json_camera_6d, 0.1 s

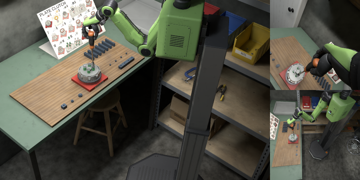R -228 -278 1947, -2 70 72, -93 -27 24, 23, tips 15 26 124, 24 63 125, 7 65 125, -10 44 55. Base. Camera 2317, 4 -73 -69
{"arm": {"position": [-0.228, -0.278, 1.947], "rotation": [-0.359, 0.663, -0.657, -0.933, -0.271, 0.237], "gripper": 0.023, "thumb": [0.015, 0.026, 0.124], "index": [0.024, 0.063, 0.125], "middle": [0.007, 0.065, 0.125], "ring": [-0.010, 0.044, 0.055]}, "base": [0.000, 0.000, 0.000]}

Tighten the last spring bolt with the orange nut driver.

{"arm": {"position": [-0.227, -0.275, 1.949], "rotation": [-0.362, 0.662, -0.656, -0.932, -0.272, 0.239], "gripper": 0.008, "thumb": [0.016, 0.041, 0.121], "index": [0.022, 0.054, 0.122], "middle": [0.007, 0.059, 0.122], "ring": [-0.010, 0.044, 0.055]}, "base": [0.000, 0.000, 0.000]}
